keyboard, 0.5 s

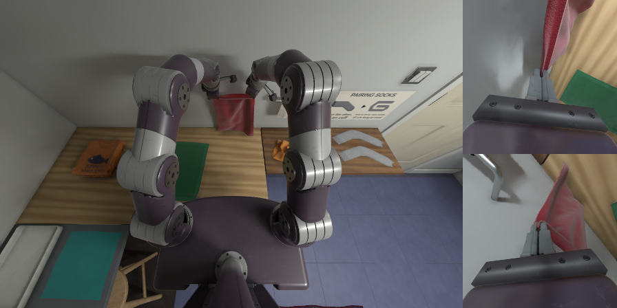R 107 504 624, 0 86 51, -58 42 -70, 7. L -78 510 622, 0 86 50, 0 50 -86, 4. Base. Head 0 60. Camera 1653, 0 87 50, 100 0 0

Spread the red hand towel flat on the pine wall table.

R> a6 f18 s52 k10 x2 L> a7 f17 s52 k10 x4
